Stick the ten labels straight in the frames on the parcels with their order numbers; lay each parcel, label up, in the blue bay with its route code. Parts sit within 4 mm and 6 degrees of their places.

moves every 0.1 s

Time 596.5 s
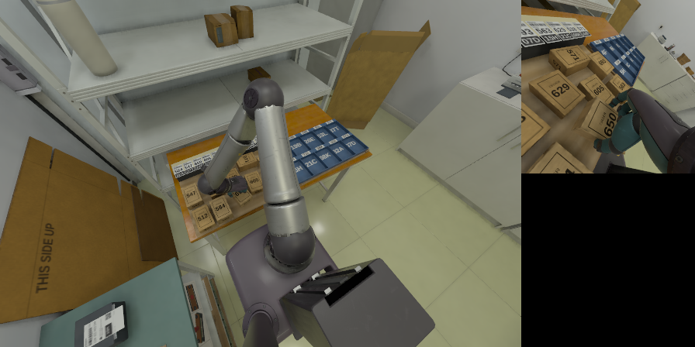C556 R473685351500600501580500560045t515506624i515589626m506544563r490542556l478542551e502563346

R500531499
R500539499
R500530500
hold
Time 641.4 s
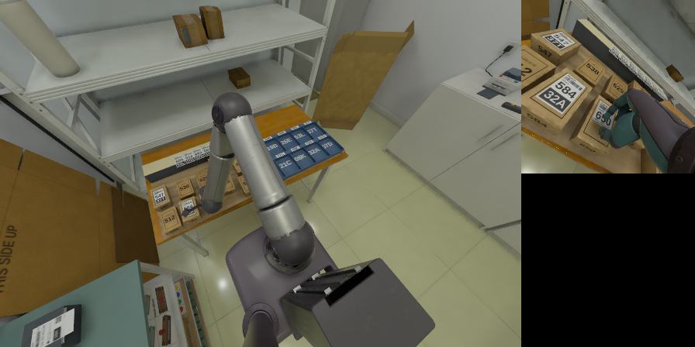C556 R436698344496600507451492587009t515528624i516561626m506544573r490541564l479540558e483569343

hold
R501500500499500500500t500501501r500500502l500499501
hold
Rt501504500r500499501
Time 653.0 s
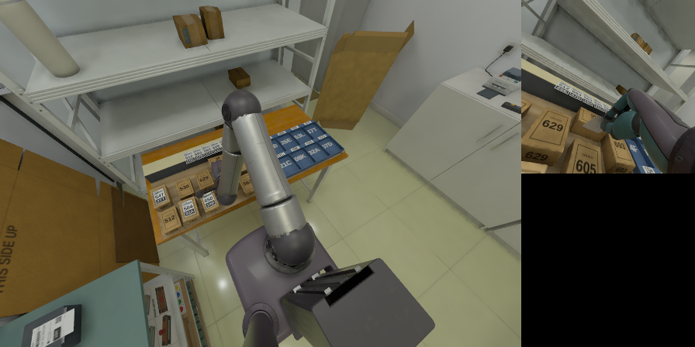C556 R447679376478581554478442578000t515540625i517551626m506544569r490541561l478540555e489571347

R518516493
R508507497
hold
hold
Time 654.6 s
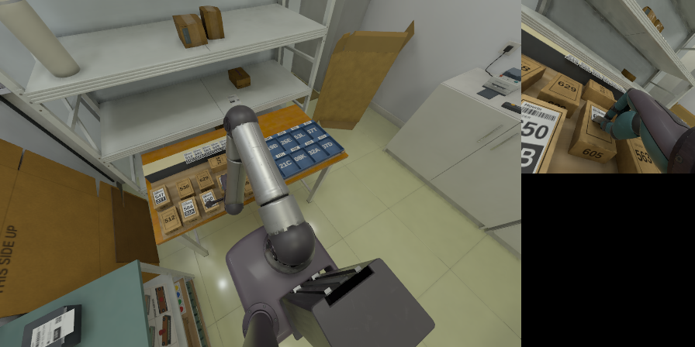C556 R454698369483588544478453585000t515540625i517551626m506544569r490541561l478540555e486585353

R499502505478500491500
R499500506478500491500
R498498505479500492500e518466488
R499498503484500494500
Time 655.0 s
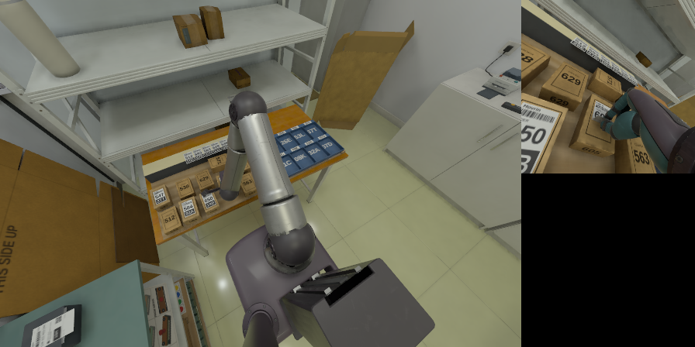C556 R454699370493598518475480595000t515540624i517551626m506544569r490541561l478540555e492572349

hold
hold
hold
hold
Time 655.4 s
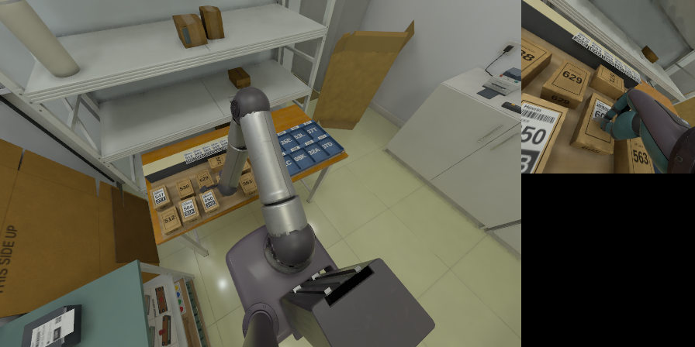C556 R453699370495599513474486596000t515540625i517551626m506544569r490541561l478540555e494569348

R500498501498492499500t500504499i500496499
R500498502497486498500t500501500i500499500
R501498503497486498500t500499500i500501500
R501500502497492499500t500497500i500504501
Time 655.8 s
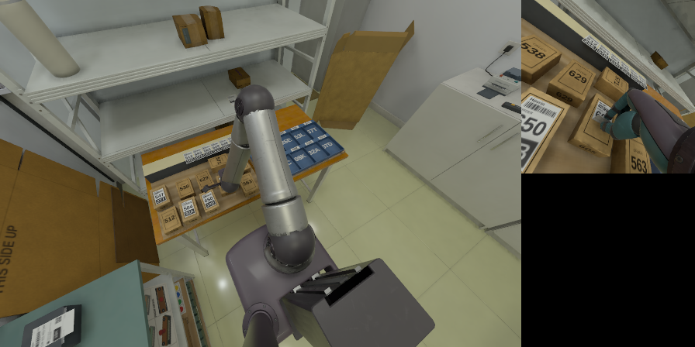C556 R453699370496599510462489592000t515539625i517552626m506544569r490541561l478540555e497567348

R500501502498497499500t500495500i500505500
Rt500491500i499510500m500500502r500500502l500500502
R500501501498500499500t500491499i499507499m500500504l501499503
Rt500492499m500499503r500500502
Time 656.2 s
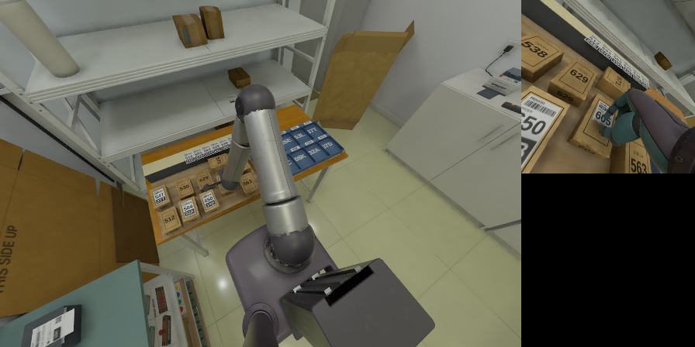C556 R453699371497600507461492592007t515530624i516561625m506544572r490541563l479540557e497567347

R500500500498500499500t500495499m500500502r500500502l501499502
Rm500500502r500500502
Rt500499500l500500501
R501499500r500499501l500500501
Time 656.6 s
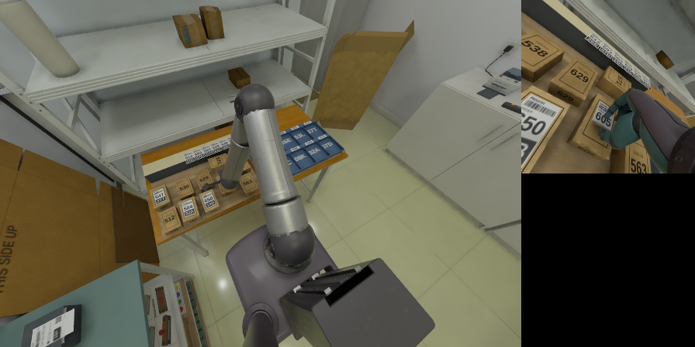C556 R453699371498600506461493592010t515527624i516561625m506543574r490541565l479539559e497566347

Rt500501500r500499501
Rt500502501
Rt500503501
Rt499496501i504502500
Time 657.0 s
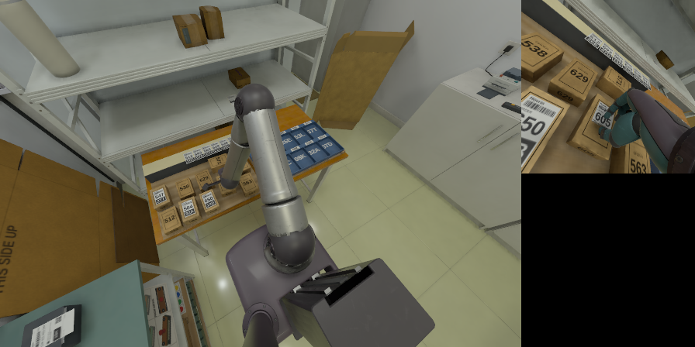C556 R453699371498600506461493592009t515529625i516561625m506543574r490540566l479539560e497566347

Rt498493500
Rt498489500i504502500
Rt498491499
Rt499495499
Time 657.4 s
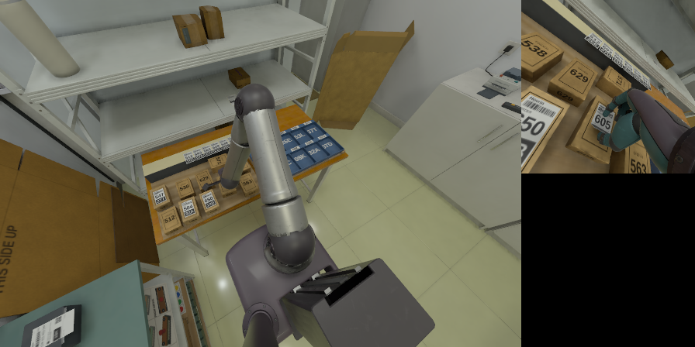C556 R453699371498600506461493592020t513518624i521564625m506543574r490540566l479539560e497566347

Rt501502499
Rt502510499
Rt503516499
Rt504519499
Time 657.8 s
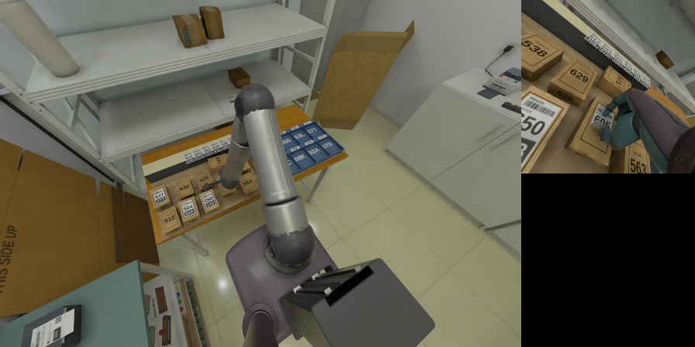C556 R453699371498600506461493592010t515529623i521564625m506543574r490540566l479539560e497566347

Rt504515500
Rt502506501
Rt500493503
Rt497479502
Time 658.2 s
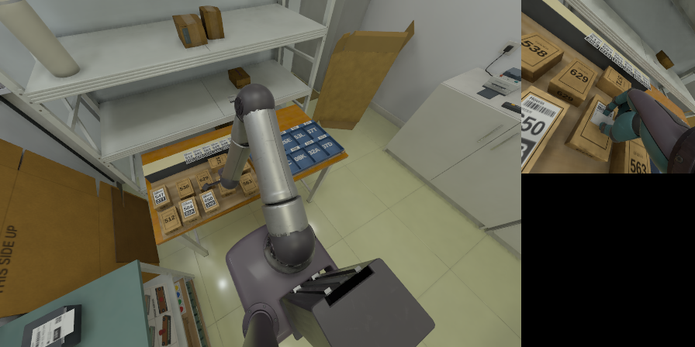C556 R453699371498600506461493592003t517535625i521564625m506543574r490540566l479539560e497566347

Rt496469500
Rt496472499
R502502497496499499500t497481497
R502501495491499496500t499493498
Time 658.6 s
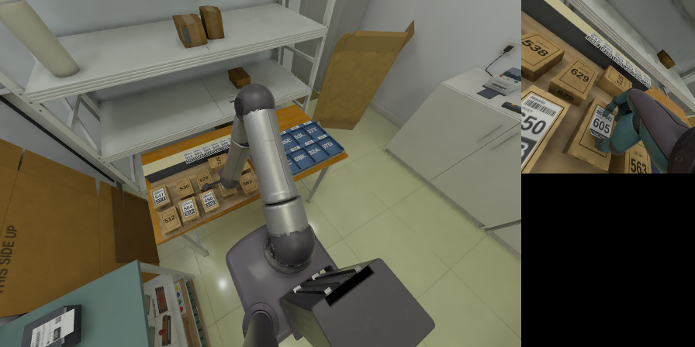C556 R453699371498600504460496592032t513507624i521564625m506543574r490540566l479539560e497566347

R502501494487499495500
R500502496486499494500
R499502498489499496500
Rt501500499
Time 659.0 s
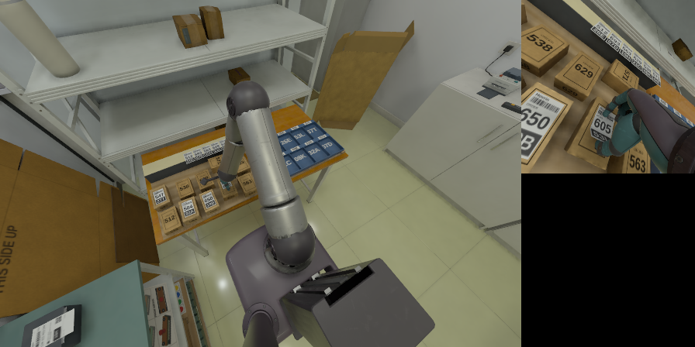C556 R453700370504599490459511591033t513505623i521563625m506543574r490540566l479539560e493562343

Ri501500501
R501502498499500499500
Rt500500499i502500502
Ri501502502
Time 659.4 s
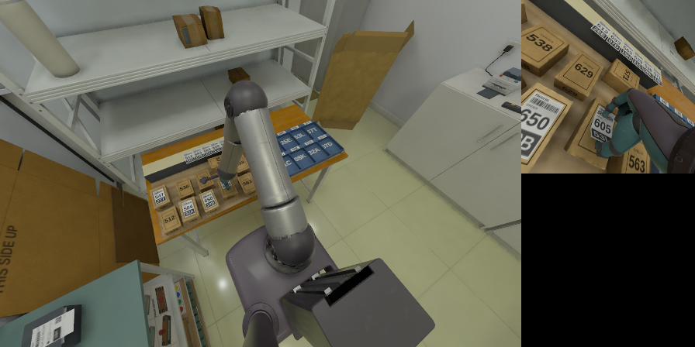C556 R453700370505599489460512591032t513505622i522561626m506543574r490540566l479539560e492562342

Rt500500499i501504502
Rt500495502i501503501
Rt500500502
Rt500505501i501503500
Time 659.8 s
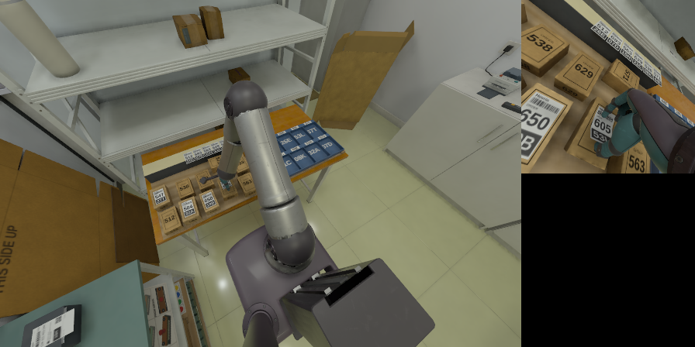C556 R453699370505599489460512591034t513503623i522561626m506543574r490540566l479539560e492562342

Rt500508500i500504499
Rt500506500
Rt500502501
hold
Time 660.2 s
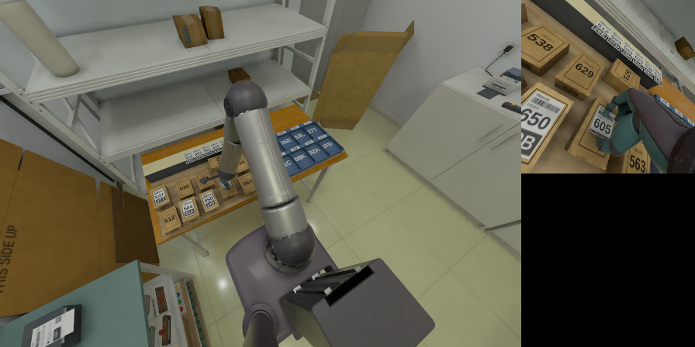C556 R453700370505599489459512591028t513510623i522563625m506543574r490540566l479539560e492562342

hold
hold
hold
Rt499492500i500502500
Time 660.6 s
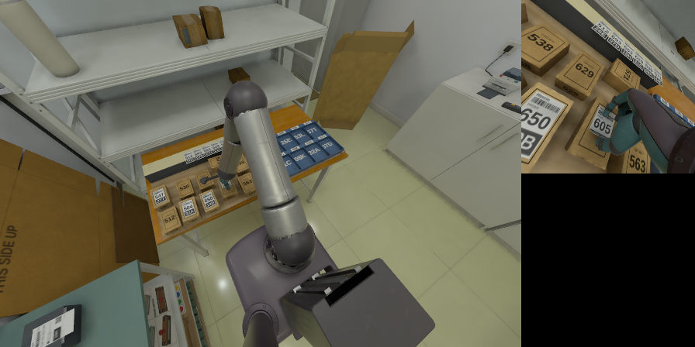C556 R453700370505599489459512591029t513510624i522563625m506543574r490540566l479539560e492562342

Rt497479499i500503500
Rt496480498i500504500
Rt495479495i500506501
Rt496478490i501508502
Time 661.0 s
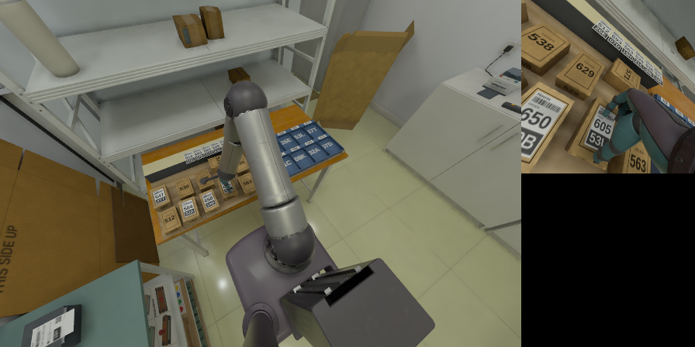C556 R453700369505599489459512591053t508486621i521563624m506543574r490540566l479539560e492562342

Rt499493498i501509503
Rt501503502i501508503
Rt502509504i502507502
Ri501508503
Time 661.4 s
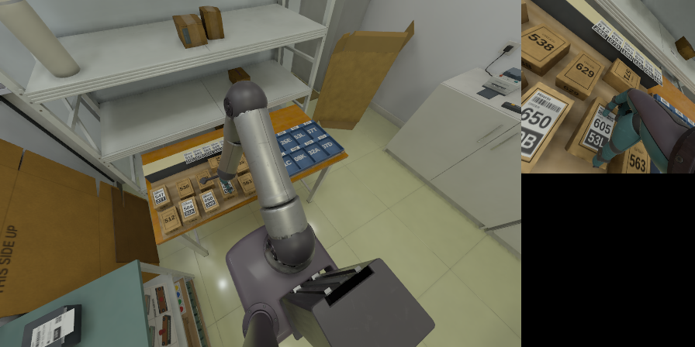C556 R453700370505599489459512591053t509485621i522564625m506543574r490540566l479539560e491562342

Ri501508502
Rt500501500
Ri500509501
hold
Ri499509500
R505499494501499500500t506519503i493508501
R511494484503497501500
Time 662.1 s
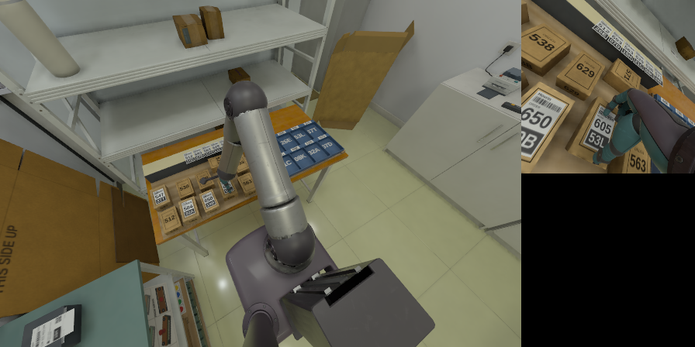C556 R453700369505599489459512590049t510491623i520567624m506543574r490540566l479539560e492562342

R511492485506496502500t505517502
R504496497509497505500t502511500
R497502508510498505500t501510500
R496509510t500510500
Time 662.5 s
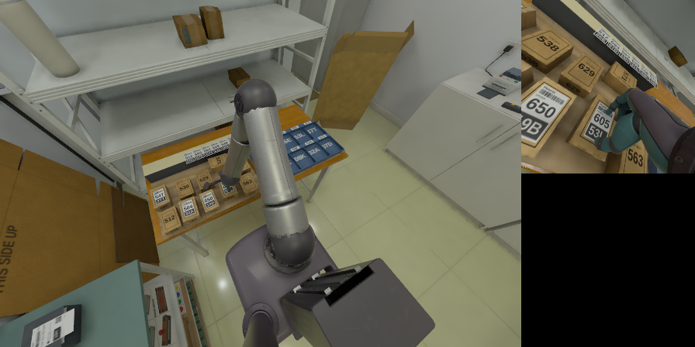C556 R455698367501600498456503590032t515511625i515572626m506543574r490540566l479539560e498563345

R498510506503500502500t500506500e504516513
R499507502t500509499i501489498m500500499r500500499l500500499e503510508
R500500500t502523495i504477493m500500497r500500497l500500497e503502502
R500491499t503535490i505468487l501500497
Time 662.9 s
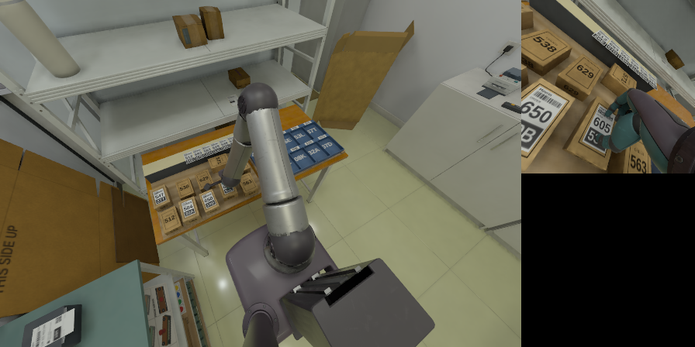C556 R454700369500600500455500590018t515519624i516561623m507543573r490540565l479539558e498566347

R500486500t500502500i498511502m500500502r500500501l500500501
R501486499i496523507l500500502
Ri496522506
Ri498508501
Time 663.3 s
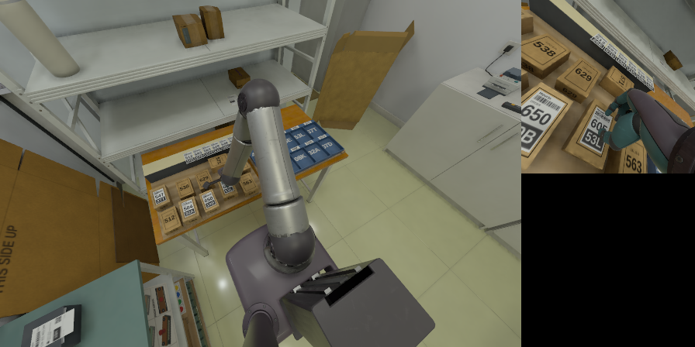C556 R454696369500600500455500590018t515523624i516570625m507543575r490540565l479539559e499562345

hold
hold
R497491501507500503500
R491483503513499507500
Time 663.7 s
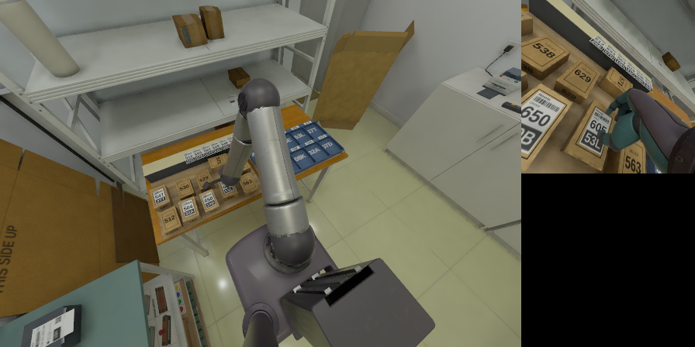C556 R453695369498600504456496589022t515521624i515572626m507543575r490540565l479539559e499562345

R484477506518499510500
R478477509520499511500
R468483514520499510500
R458489519519499510500
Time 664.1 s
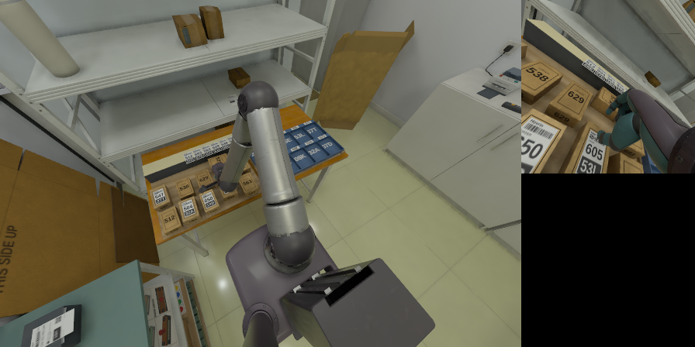C556 R444688374487596525456471585022t515521624i515573626m507543575r490540566l479539559e499564346

R450496523517499509500e474530511
R446499525516499509500e472534511
R444501527515499508500
R444501527515499508500
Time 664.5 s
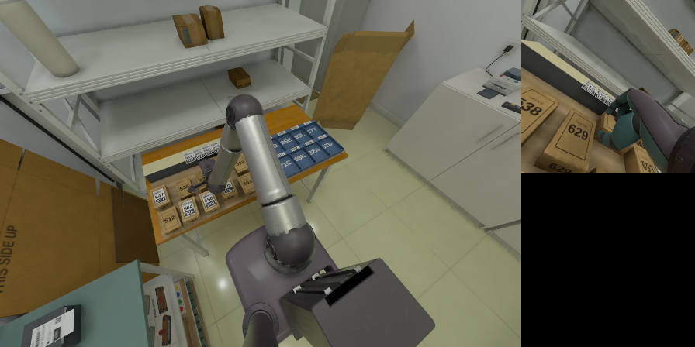C556 R426688383477588542459452578022t515521624i515573626m507543575r490540566l479539559e490575349

R446502527516499508500
R449503526517499508500
R455508528516499509500
R464512529515499508500
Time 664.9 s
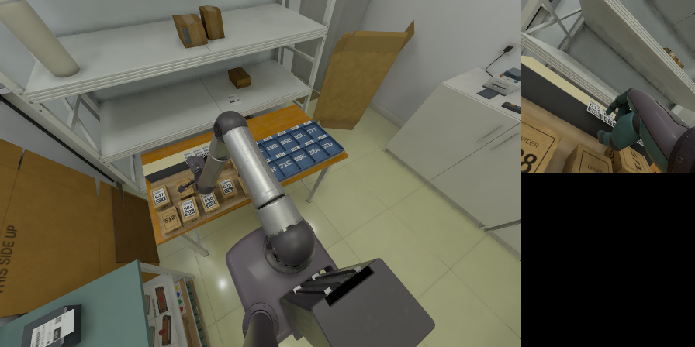C556 R410689392470578555463437568022t515521624i515573626m507543575r490540566l479539559e479588350

R478510522511500506500
hold
R498501503
hold
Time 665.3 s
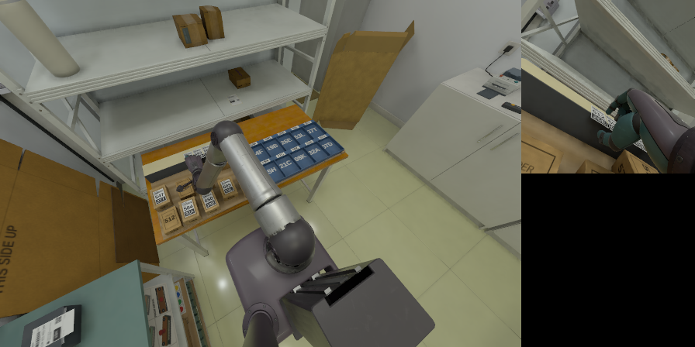C556 R404691397466571562466429562022t515521624i515573626m507543575r490540566l479539559e475596350

R501500500
hold
R499502504t500505501i500494500
R494506510
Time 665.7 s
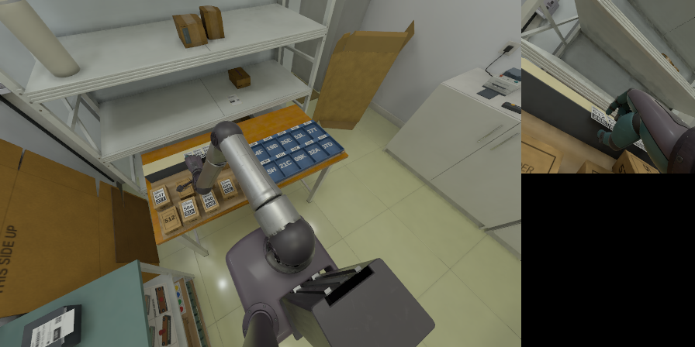C556 R404692398466571562466429562018t515523624i515570626m507543575r490540566l479539559e474597350

R491507516i500494500
R489505519t500505500i500495500
R492501517t501512497i501489497m500500499
Rt500503500i500498500
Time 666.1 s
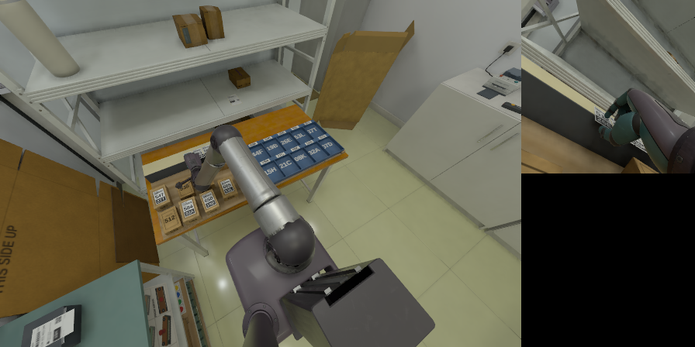C556 R400694404466571562466429562004t515533624i516560624m507543574r490540566l479539559e473600350

R499498504
hold
Rt500499500
hold
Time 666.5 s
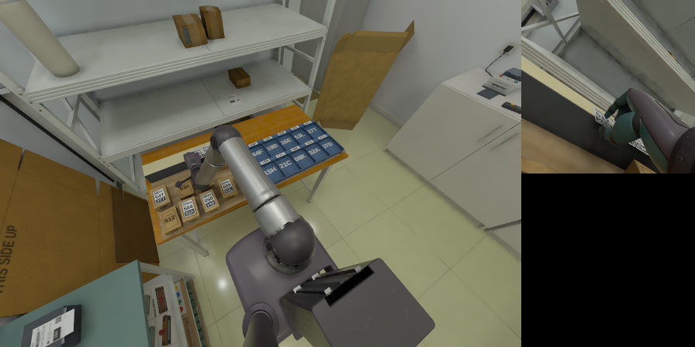C556 R400693405466571562466429562008t515530625i515563626m507543574r490540566l479539559e473601350

Rt500506500i501494500
R502498499
R502498498i501494500m500500501
R503497497t500506500i500494500
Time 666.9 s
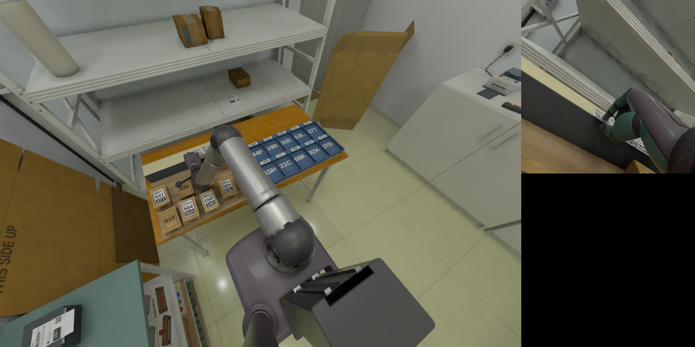C556 R400693404466571562466429562000t515536625i516557626m507543574r490540566l479539559e473600350

R503497496t500505500i500494500
R503496496t500506499i501494499
R502496497i501495499m500500499
R502497497t500505498i501493498m500500497r500501498l500500499e505500503
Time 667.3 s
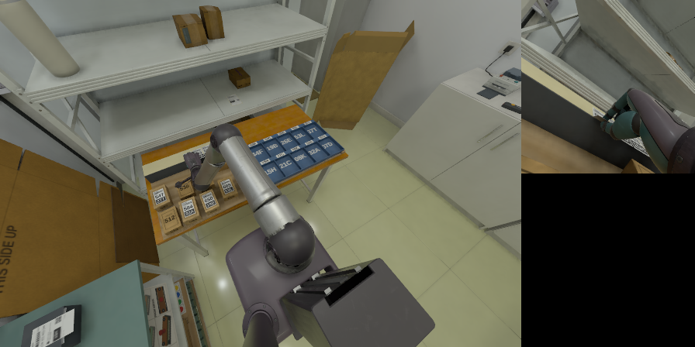C556 R400692403466571562466429562000t515540624i517553626m507543574r490540565l479539559e474599350

Ri501494498l501500498e503501502
Rt500505499i501494498m500500497r500500497l501500497
R501498499m500500497r500500497
R501486500l500501498
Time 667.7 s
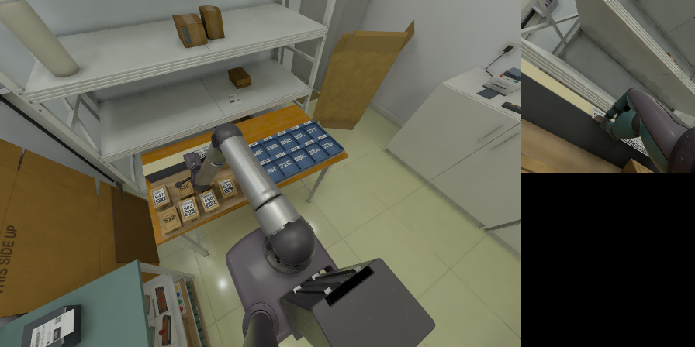C556 R400692403466571562466429562000t515541625i517553626m507544570r490540562l479539556e474599350

R500472501m500500498
R500461501
R500458497
R499464485499500500500
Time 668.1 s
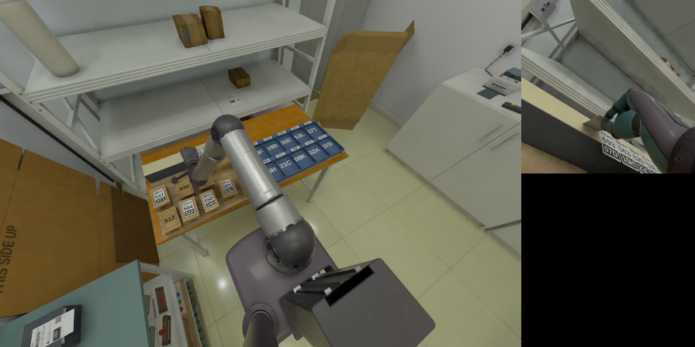C556 R400680403466571562466429562000t515541625i517552626m507544569r490541561l479540555e476590349

R496472470498500500500
R494484453496501500500
R492493441496501499500
R492499434496501499500e484493486
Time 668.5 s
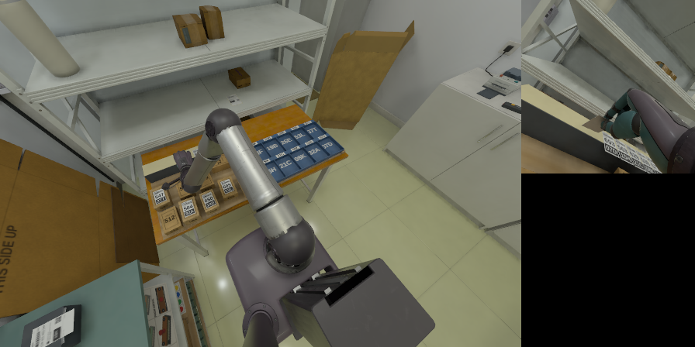C556 R398675387467573559466432565000t515541625i517552626m507544569r490541561l479540555e475582345

R492501433496501499500e482497486
R493501432495501499500e482499486
R492501432495501499500
R492501432495501499500
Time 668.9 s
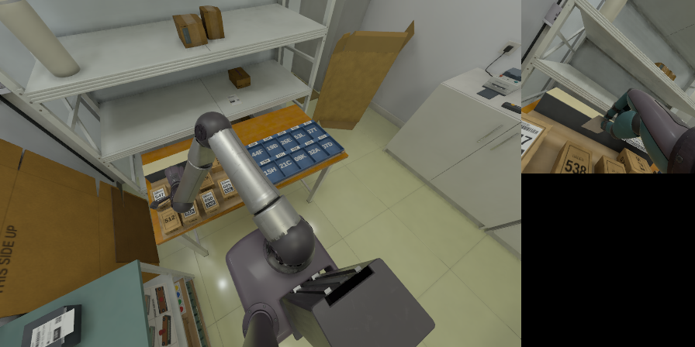C556 R395676367468576556466435568000t515541625i517552626m507544569r490541561l479540555e469581340

R492502432496502500500
R492502432496502500500t502505498
R492502431495502499500
R492502432495501499500e475510478
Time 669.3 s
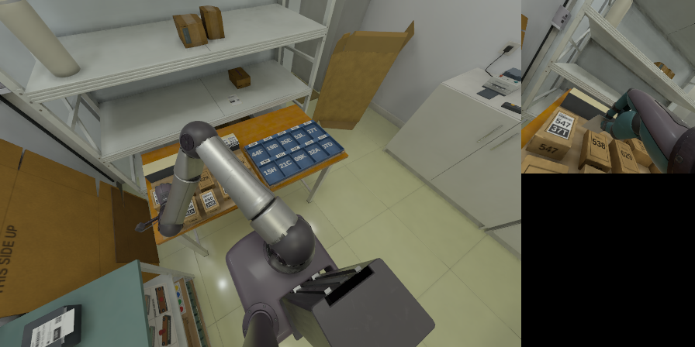C556 R392676344469579553467439572000t515541624i517552626m507544569r490541561l479540555e460583333

R493505435495501499500e476514480
R495518447496501499500
R496528462
R499526478
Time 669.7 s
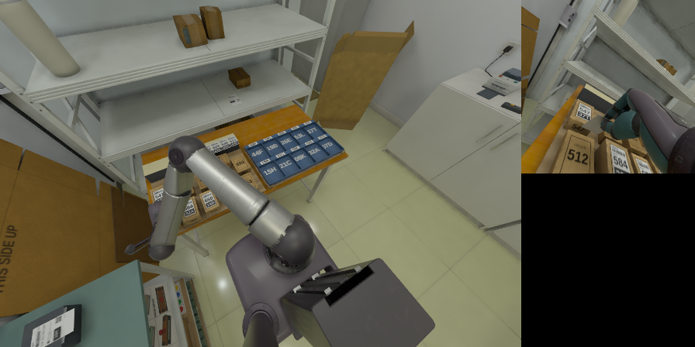C556 R390683324471582549467443576000t515541624i517552626m507544569r490541561l479540555e452589327

R500515490
hold
hold
hold
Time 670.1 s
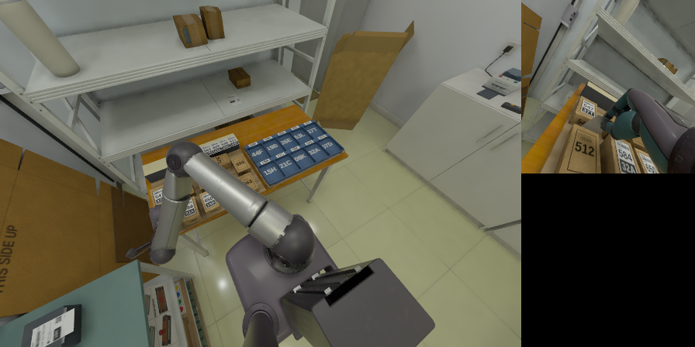C556 R390685323471582549467443576000t515541624i517552626m507544569r490541561l479540555e450593325

R501508500504500501500
R502517498508500501500
R505524493
R508524487
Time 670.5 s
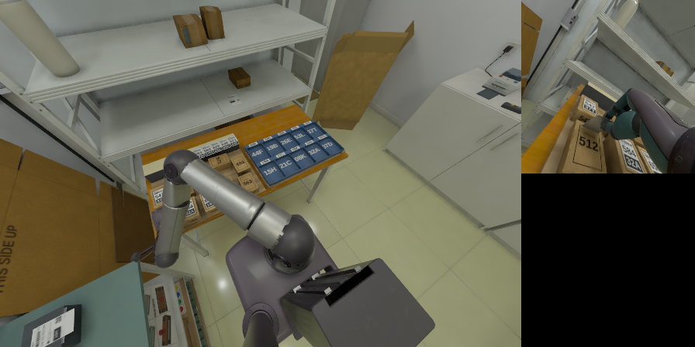C556 R391691322471579554468438572000t515541624i517552626m507544569r490541561l479540555e447598322

R510522486502501501500
R509521487500501500500
R506519492497500498500
R504516496493500496500
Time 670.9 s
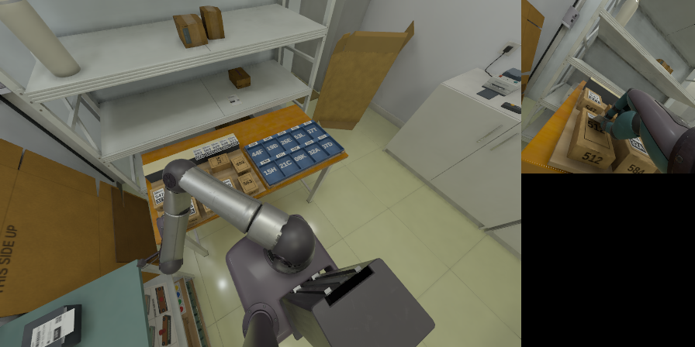C556 R393698318472579554468439572000t515541624i517552626m507544569r490541561l479540555e444605320

R502511500488500493500
R500506502483500490500
R498502504480500489500
R498501505479500488500e522484528
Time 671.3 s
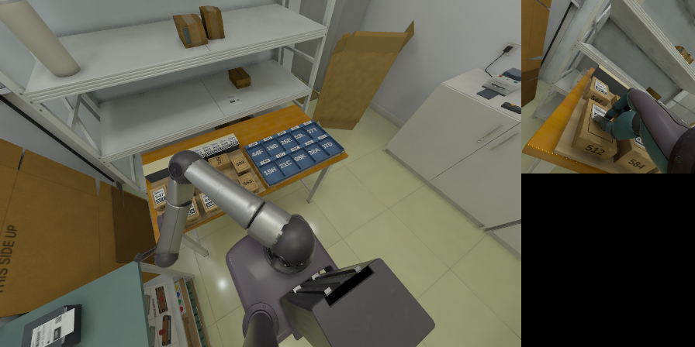C556 R393701319481591538462458582000t515541624i517552626m507544569r490541561l479540555e448602325

R498500505479500488500e523485527
R498499505480500489500e523488526
R499498503486500492500
R500499502
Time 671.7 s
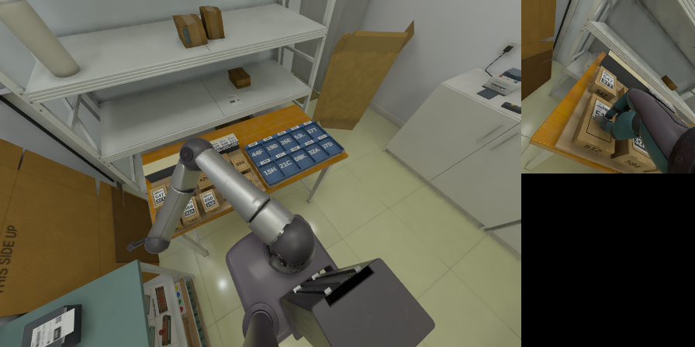C556 R392702319493598519459480589000t516541624i517552626m507544569r490541561l479540555e455598333

hold
hold
hold
R500498502495494499500t500502499i500498499
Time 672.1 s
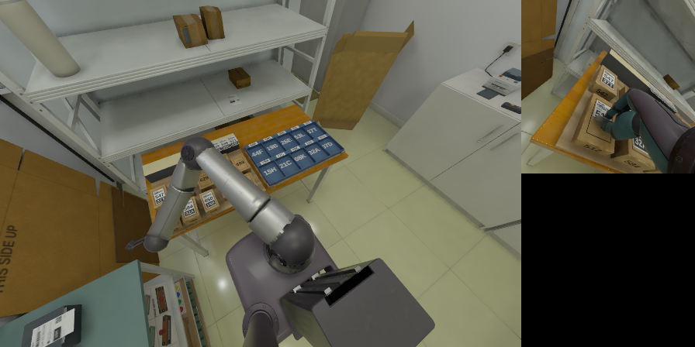C556 R392702319493598518458481589000t515541624i517552626m507544569r490541561l479540555e455597334

R499498504491489497500t499500500i500499500
R499498505491490497500t500498500i500502500
R500499503t501496500i500504500
R500500502497498499500t500491500i499511500m500500501r500500501l500500501
